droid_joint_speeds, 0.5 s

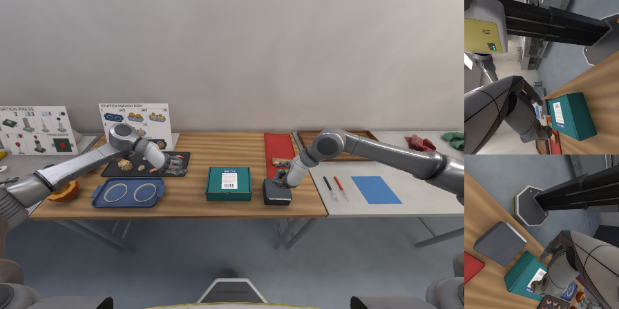R joints 46 69 -55 113 -85 62 42, 510 -183 1120, 62 42 -67, -78 24 -57, 31, tips 13 18 134, 16 84 135, 7 47 80, -11 43 72. L joints 37 63 -48 88 -49 71 27, 556 215 1121, 42 -61 -67, 83 56 1, 31, tips 13 -18 134, 16 -83 136, 7 -47 80, -11 -44 72. Torso joints 924. Base. Head 0 46. Camera 134 0 1624, 70 0 -72, 0 -100 0

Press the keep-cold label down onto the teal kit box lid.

[0.00, 0.01, 0.00, 0.01, 0.00, 0.00, 0.00, 0.69, 0.000, 0.000, 0.000, 0.000, 0.000, 0.000, 0.000, 0.000, 0.000, 0.000, 0.000, 0.000, -0.01, 0.01, 0.01, 0.01, 0.00, 0.00, 0.00, 0.70, 0.000, 0.000, 0.000, 0.000, 0.000, 0.000, 0.000, 0.000, 0.000, 0.000, 0.000, 0.000, 0.000, 0.000, 0.000, 0.000, 0.00, 0.00]
